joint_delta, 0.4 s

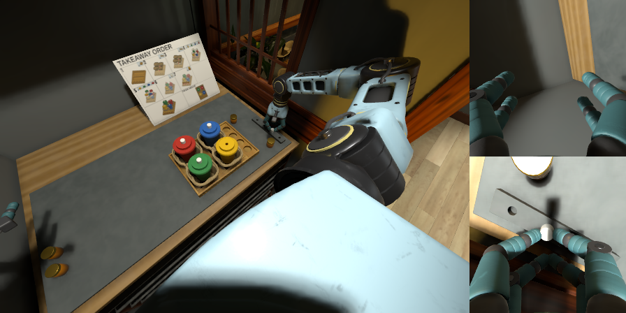R joints 34 89 -62 83 92 -61 -31, 362 -572 891, 0 0 -100, 91 41 0, 11, tips 18 -14 130, 19 13 130, -19 7 128, -19 -4 128. L joints 4 28 3 125 35 -53 -11, 574 245 1129, 91 -28 -30, -23 27 -94, 83, tips 19 50 131, 19 -49 131, -19 -50 131, -19 50 131. Torso joints 788. Base. Head -45 57. Camera 102 -51 1475, 38 -39 -84, -71 -71 0

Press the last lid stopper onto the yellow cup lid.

R534572546609509421555489t500515494i500477488m500485492r500516491 L500500500500501500500500t500501500r500500500 B500500500 E501500
